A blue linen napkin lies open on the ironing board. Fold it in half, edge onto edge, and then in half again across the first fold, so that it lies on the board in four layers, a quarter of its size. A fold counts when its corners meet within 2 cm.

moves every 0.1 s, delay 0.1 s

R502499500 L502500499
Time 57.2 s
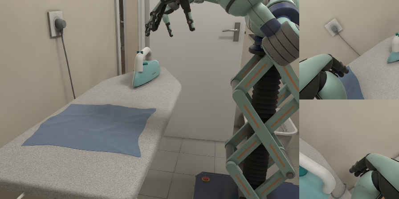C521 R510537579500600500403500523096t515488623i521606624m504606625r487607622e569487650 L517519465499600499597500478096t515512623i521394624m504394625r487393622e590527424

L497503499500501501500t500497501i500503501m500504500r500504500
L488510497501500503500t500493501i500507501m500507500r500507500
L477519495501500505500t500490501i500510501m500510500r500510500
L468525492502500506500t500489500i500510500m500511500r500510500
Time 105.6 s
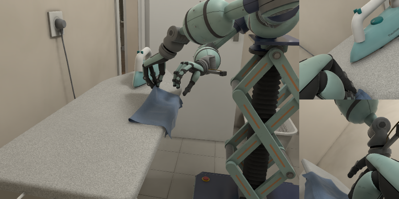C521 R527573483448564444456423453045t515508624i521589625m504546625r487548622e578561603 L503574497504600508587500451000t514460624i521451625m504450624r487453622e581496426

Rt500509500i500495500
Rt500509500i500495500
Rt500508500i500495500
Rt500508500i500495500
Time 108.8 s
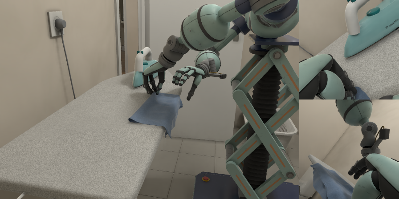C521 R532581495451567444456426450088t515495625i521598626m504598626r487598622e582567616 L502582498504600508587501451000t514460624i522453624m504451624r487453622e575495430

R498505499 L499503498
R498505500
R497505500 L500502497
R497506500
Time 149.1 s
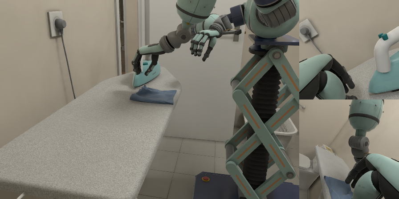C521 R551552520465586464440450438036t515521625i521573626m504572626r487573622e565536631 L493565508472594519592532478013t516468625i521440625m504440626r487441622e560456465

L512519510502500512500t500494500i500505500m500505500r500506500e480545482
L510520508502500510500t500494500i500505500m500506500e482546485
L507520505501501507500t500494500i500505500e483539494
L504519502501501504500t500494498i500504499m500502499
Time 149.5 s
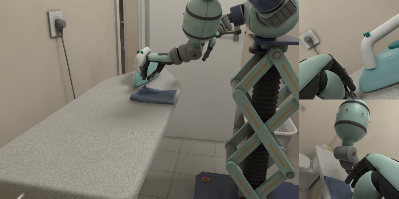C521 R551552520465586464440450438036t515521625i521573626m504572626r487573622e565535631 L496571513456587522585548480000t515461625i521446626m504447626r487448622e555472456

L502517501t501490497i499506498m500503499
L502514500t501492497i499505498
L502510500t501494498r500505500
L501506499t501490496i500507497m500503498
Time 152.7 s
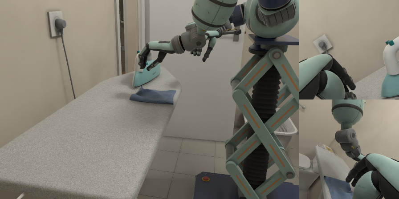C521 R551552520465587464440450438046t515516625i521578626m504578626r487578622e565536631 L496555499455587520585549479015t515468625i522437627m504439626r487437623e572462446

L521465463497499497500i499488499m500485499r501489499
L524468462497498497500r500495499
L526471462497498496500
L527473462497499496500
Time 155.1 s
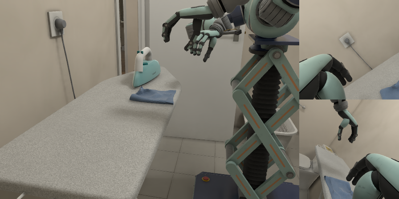C521 R551552520465587464440450438052t515514625i521580626m504580626r487581622e565536632 L520530463463593509590538477052t514487625i521420626m504420625r487419621e631453437

done
